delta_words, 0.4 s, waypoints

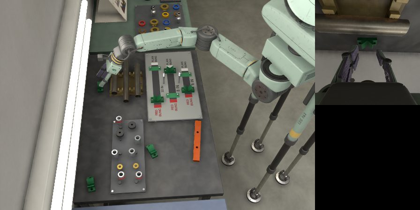R -276 1114 991, -57 82 -7, 12 -1 -99, 49. Base. Camera 1165, -1 80 60, 100 1 0

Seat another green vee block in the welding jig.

R down 30 away 1 tipleft 1 close 40 B500500500
